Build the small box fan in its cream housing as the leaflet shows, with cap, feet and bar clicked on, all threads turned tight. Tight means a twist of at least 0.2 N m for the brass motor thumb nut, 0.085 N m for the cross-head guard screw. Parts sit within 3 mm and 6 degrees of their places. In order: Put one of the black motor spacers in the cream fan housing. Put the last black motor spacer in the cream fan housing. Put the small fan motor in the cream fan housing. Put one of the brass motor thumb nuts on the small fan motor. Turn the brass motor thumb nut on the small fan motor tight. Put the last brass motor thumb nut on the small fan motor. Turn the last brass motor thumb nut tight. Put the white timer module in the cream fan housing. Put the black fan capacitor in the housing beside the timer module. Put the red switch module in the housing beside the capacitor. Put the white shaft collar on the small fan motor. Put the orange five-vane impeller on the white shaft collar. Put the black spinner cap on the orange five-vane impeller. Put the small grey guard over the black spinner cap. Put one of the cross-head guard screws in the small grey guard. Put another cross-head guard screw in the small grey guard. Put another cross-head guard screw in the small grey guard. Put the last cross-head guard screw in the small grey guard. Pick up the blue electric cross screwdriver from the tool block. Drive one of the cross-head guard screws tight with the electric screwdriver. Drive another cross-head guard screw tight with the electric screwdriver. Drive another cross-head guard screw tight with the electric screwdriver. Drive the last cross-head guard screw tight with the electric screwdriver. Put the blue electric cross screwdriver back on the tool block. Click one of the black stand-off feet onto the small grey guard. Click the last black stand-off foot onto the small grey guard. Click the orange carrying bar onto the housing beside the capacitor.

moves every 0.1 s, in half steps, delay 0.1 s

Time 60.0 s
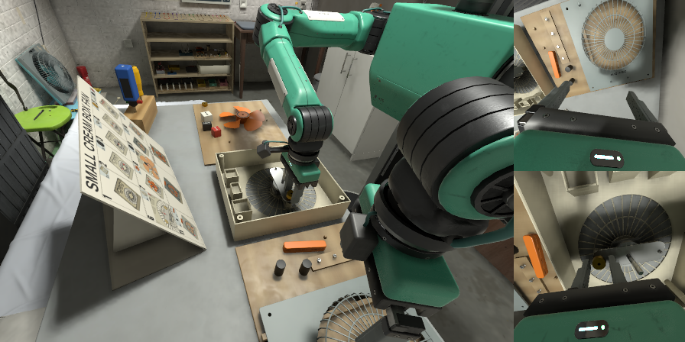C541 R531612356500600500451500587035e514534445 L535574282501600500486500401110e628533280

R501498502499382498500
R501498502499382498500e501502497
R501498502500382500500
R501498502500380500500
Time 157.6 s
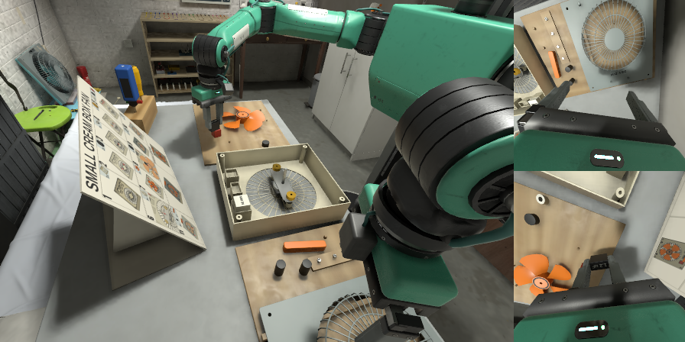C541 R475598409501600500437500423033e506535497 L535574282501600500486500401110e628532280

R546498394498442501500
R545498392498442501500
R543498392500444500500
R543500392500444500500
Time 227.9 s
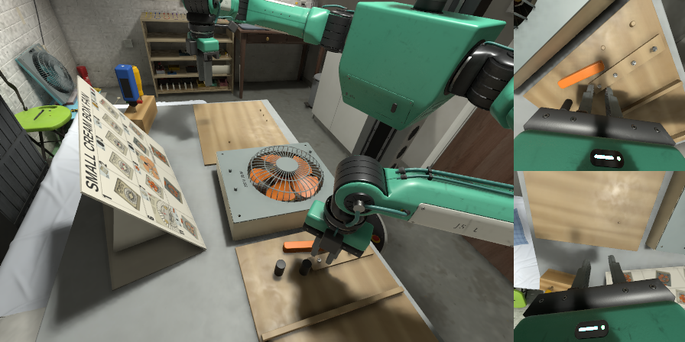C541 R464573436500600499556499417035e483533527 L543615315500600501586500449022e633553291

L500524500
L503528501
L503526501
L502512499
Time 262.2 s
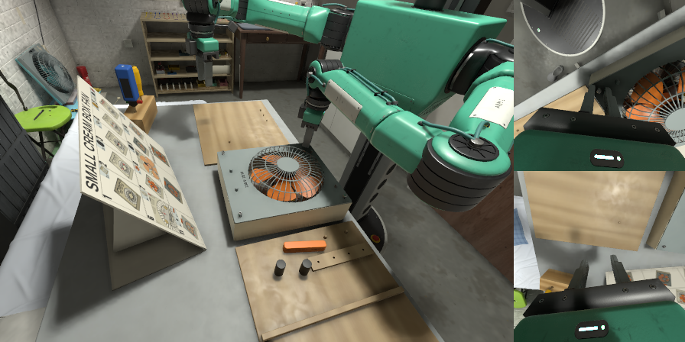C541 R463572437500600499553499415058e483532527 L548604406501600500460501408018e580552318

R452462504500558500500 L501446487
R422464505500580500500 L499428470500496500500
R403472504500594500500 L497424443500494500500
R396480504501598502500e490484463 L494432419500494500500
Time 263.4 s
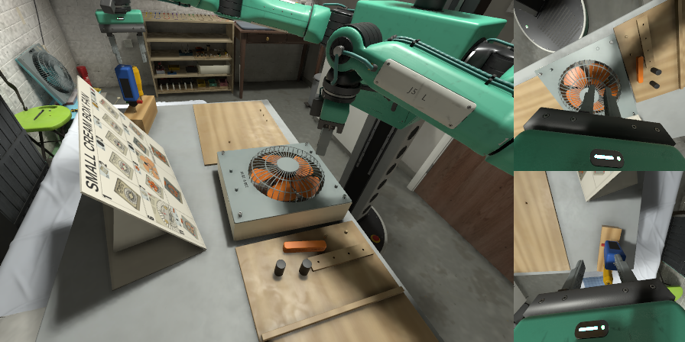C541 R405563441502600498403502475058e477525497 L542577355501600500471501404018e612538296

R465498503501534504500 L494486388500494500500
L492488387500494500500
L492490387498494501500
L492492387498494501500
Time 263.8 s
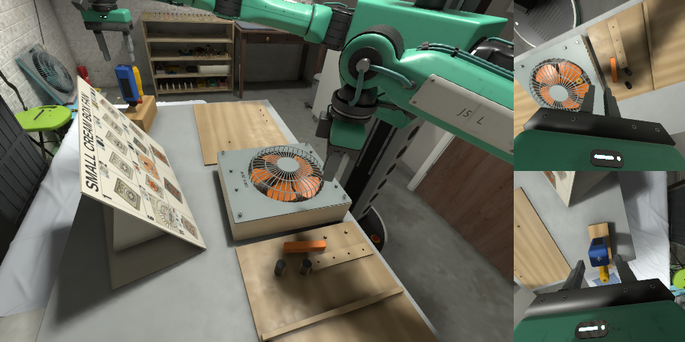C541 R400563441501600499401501490058e477525492 L539575332501600501475501403018e622538293

L492492387498494501500
Re499502486 L492492387500494500500e517492495
L492494387500494500500e512492497
L491494390498494501500e500492500
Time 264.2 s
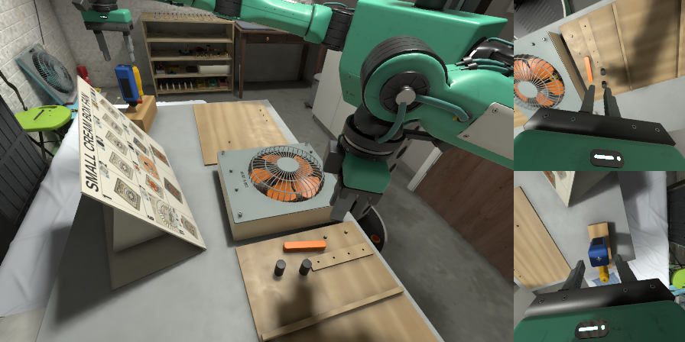C541 R400563441501600499401501490058e477525492 L537574308501600501479501402018e627537291

L491496392498494501500
L492496393
L494498410498496501500
L495498438498496501500
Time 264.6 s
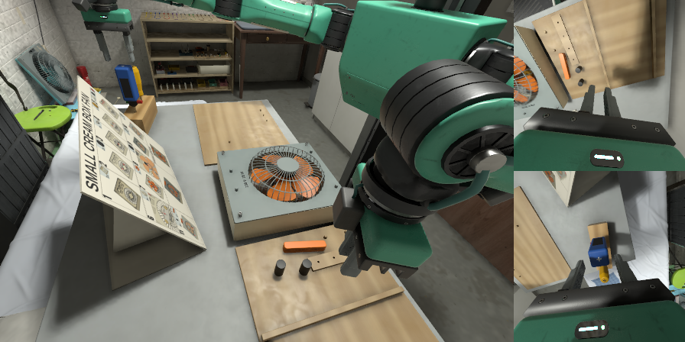C541 R400563441501600499401501490058e477525492 L535574286501600501482501402018e626536292

L498498467
L499498487
hold
hold
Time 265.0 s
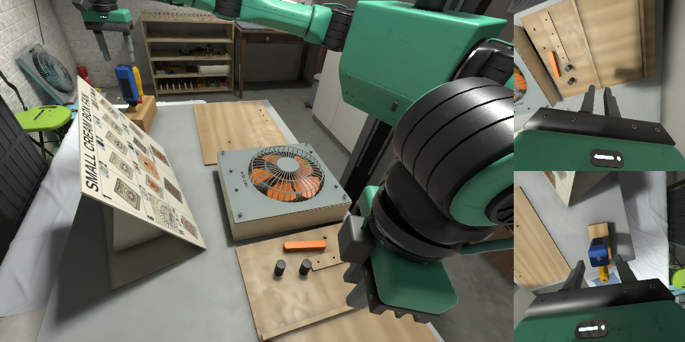C541 R400563441501600499401501490058e477525492 L534574281500600501483501401018e626536292

hold
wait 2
L501498504
hold
hold
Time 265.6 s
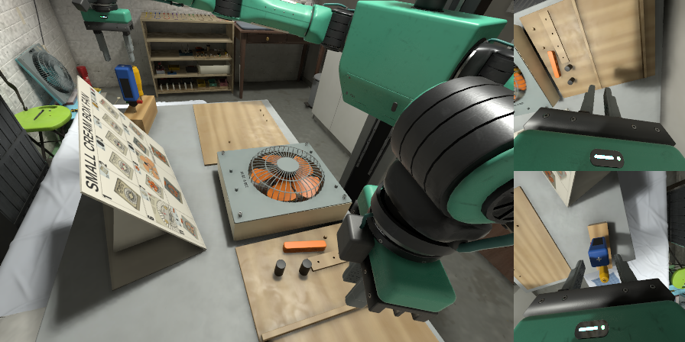C541 R400563441501600499401501490058e477525492 L534574282500600500483500401018e626536292

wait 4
R504514505500504500500
R505530507498506501500
R505542507
R504544505500502500500
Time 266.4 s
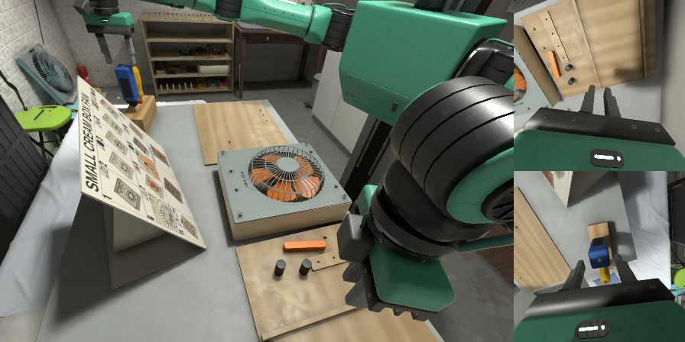C541 R400567442501600498400500492058e477528495 L534574282500600500483500401018e626536292

R503546503
R504546499
R504546499
R503544501
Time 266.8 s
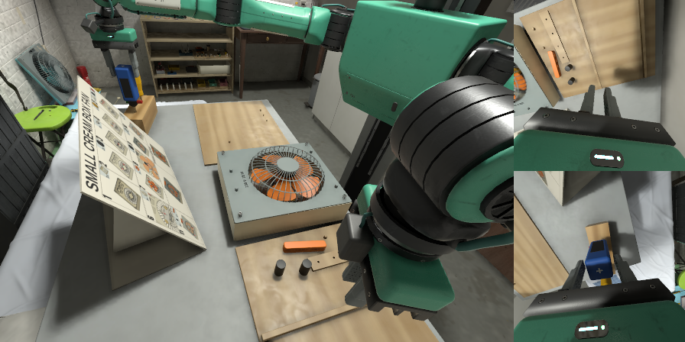C541 R400577442501600499400501493058e476532496 L534574282500600500483500401018e626536292

R503538503
R503532501
R503518501
hold
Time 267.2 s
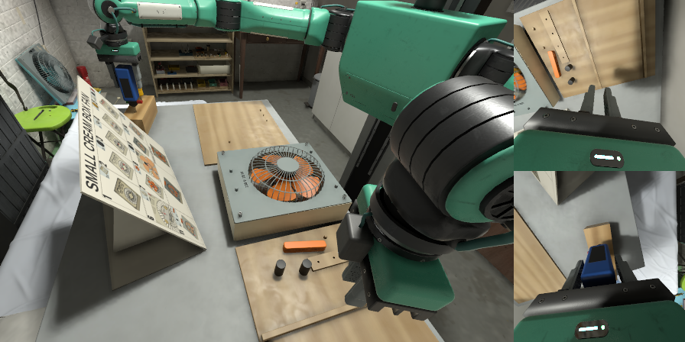C541 R400585442501600499400501493058e476535497 L534574282500600500483500401018e626536292

hold
R504496500500500500460
R504498500500500500460
R503498501500500500460
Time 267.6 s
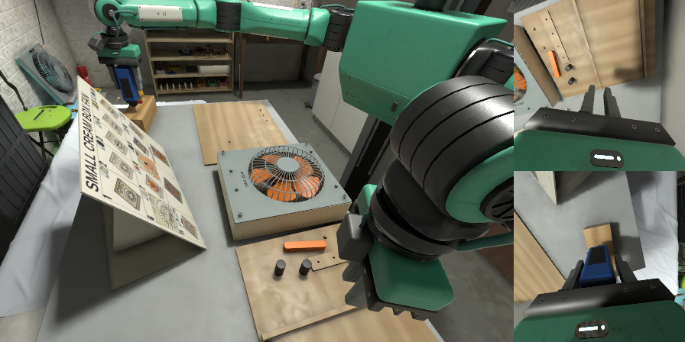C541 R400586442501600499400501493043e476535497 L534574282500600500483500401018e626536292

R504498500500500500460
R503498501500500500490
R503498501500500500490
R503498501500500500490
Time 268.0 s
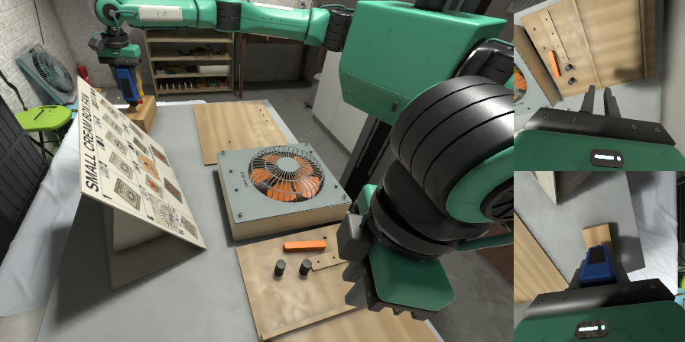C541 R400586442500600499400500493042e476535497 L534574282500600500483500401018e626536292

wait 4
R503480501
R503462501
R503448501
R503444501
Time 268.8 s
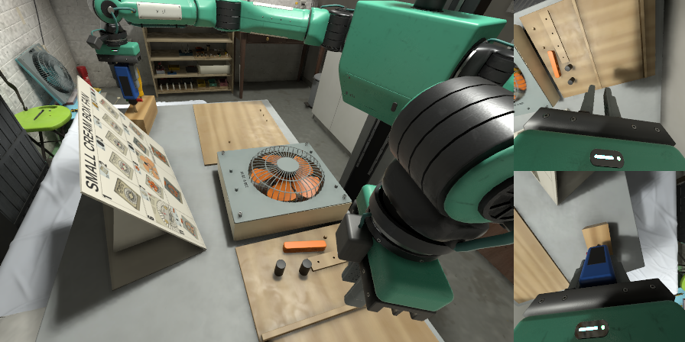C541 R400582442501600499400501493042e476533496 L534574282501600500483500401018e626536292

R503444501
R503446501
R504450500
R511452496
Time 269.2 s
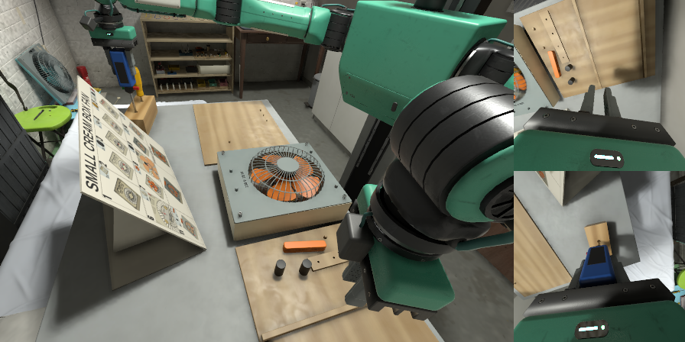C541 R400571442501600499400501493042e477528495 L534574282500600500483500401018e626536292

R539464478500494500500
R570480459500488500500 L503498501
R590488445500484500500
R599492439498484501500e501498519
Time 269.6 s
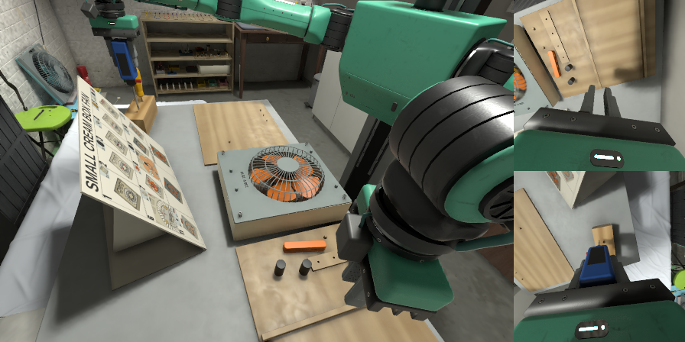C541 R409566436500600499401500487042e477527500 L534574282501600500483500401018e626536292

R601494434499482498500
R602494436499482498500
R603494433499482498500
R603496435500482500500
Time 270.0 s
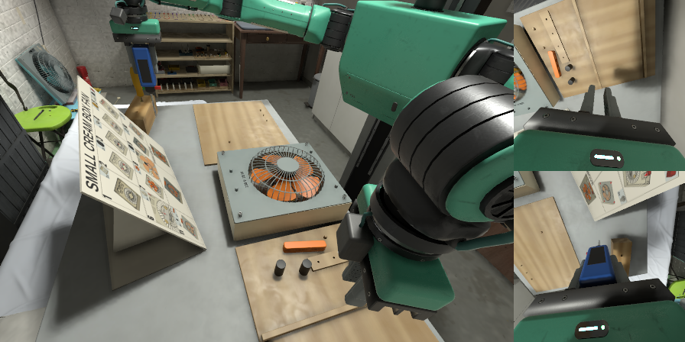C541 R429565423500600499403500475042e477527502 L534574282500600500483500401018e625536292

R602496436500482500500
R602496436499482498500
R602494436499482498500
R600494437499482498500
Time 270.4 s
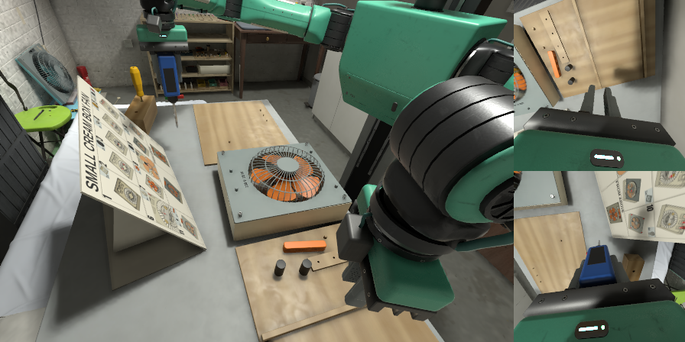C541 R449564409500600499407500463042e477527497 L534574282500600500483500401018e625536292

R600494437500482500500e500492451
R600496437500482500500e501492448
R596496438500484500500e502492441
R591496442499484498500
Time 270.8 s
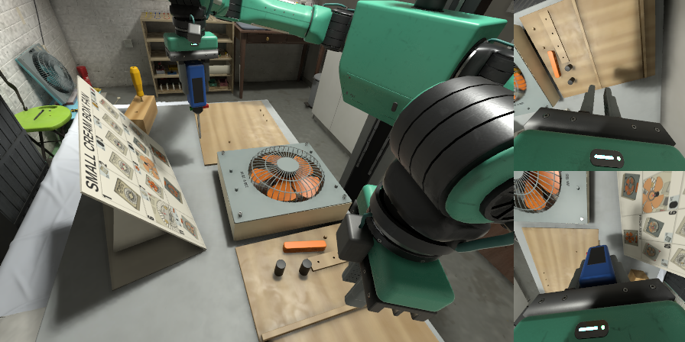C541 R469564396500600499413500451042e477525487 L534574282500600500483500401018e625536292

R571496457499488498500
R549496472500492500500
R523496489500496500500
hold
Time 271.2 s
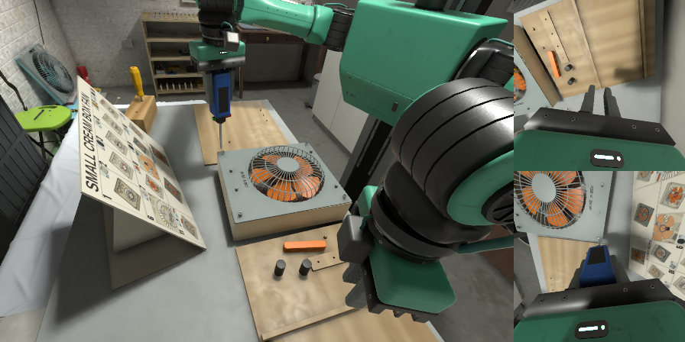C541 R483564387500600500417500445042e478525479 L534574281500600500483501401018e625536292

R501496502
hold
hold
hold
hold
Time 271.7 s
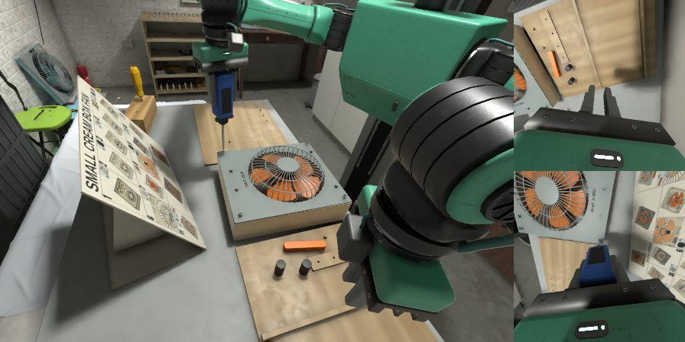C541 R483564387501600499417500444042e478525479 L534574282500600500483500401018e625536292

hold
hold
hold
R501496504
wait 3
R500498504
R498502505
R498506505
R501508504
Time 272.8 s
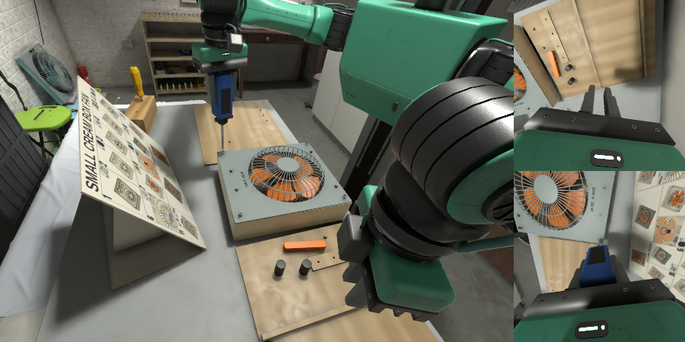C541 R482565387501600499417500444042e478525480 L534574282500600500483500401018e625536292

R503508503498502501500
R503508501
R501508502
hold
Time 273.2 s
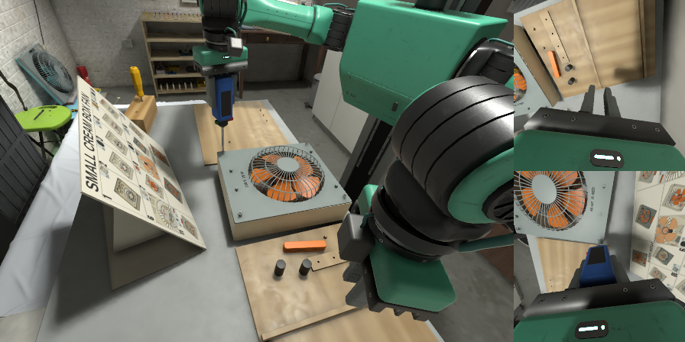C541 R482566388500600499416500445042e477526480 L534574282500600500483500401018e625536292

R499508503500502500500
hold
hold
R501506502
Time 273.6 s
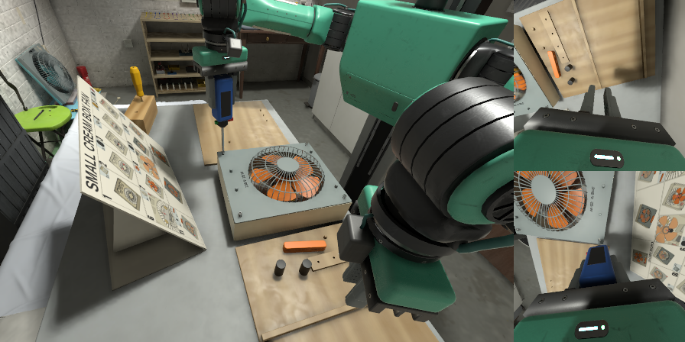C541 R482566388501600499416500446042e477526480 L534574282500600500483500401018e625536292

R501506502500502500500
hold
hold
R501506502
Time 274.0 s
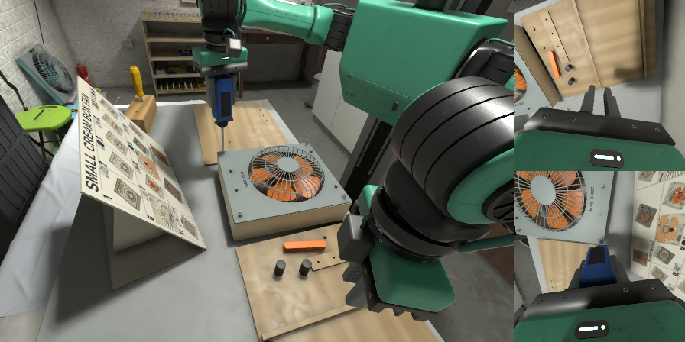C541 R482566387501600499415500447042e477526480 L534574282500600500483500401018e625536292

R501508502500502500500
hold
R501506502
hold
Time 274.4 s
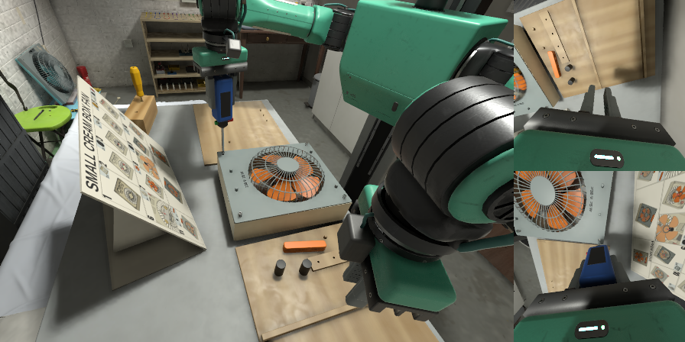C541 R482567387501600499415500447042e477526480 L534574282500600500483500401018e625536292

R501506502500502500500
hold
R501508502
hold
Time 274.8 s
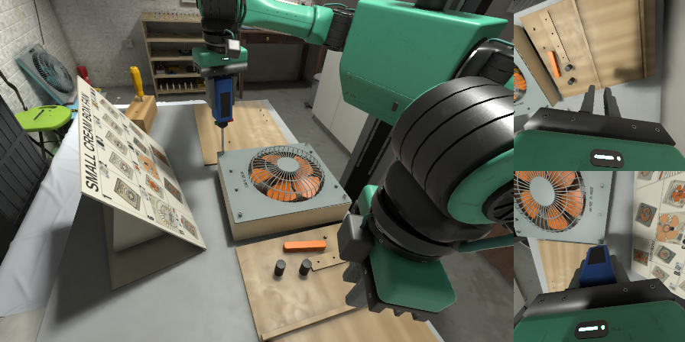C541 R482567387501600499415500448042e477526480 L534574282500600500483500401018e625536292

R501506502500502500500
hold
R501506502
R501508502
